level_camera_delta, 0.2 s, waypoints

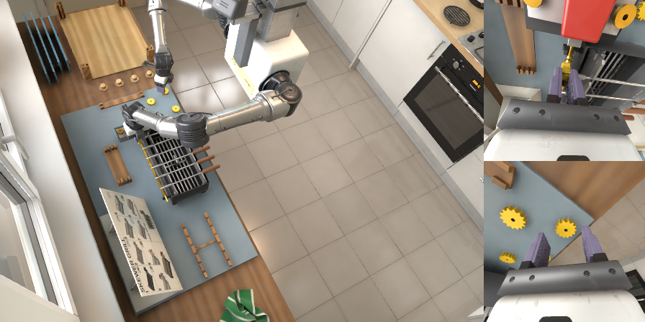R -142 1566 1236, 1 100 0, 28 0 96, 56. L -211 1465 870, 1 100 0, 89 -1 46, 11. Base. Camera 2454, 14 87 47, 99 -16 0

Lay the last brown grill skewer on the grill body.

R495506504500502501500 L499501499500500501489 B500500500
